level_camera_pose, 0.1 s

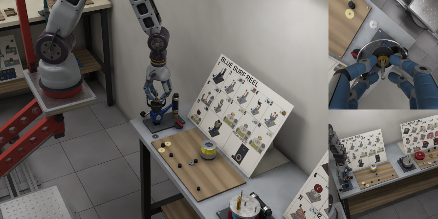R -14 982 1486, 0 100 0, -91 0 40, 19, tips 19 -17 147, 18 18 147, -18 17 147, -18 -17 147. Base. Camera 1105, 1 58 82, 100 -1 0
R497746621500600500409500540019t500500500i500500500m500500500r500500500 B500500500

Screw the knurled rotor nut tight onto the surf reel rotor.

R497746622500600500409500541017i500499500m500495500r500505500
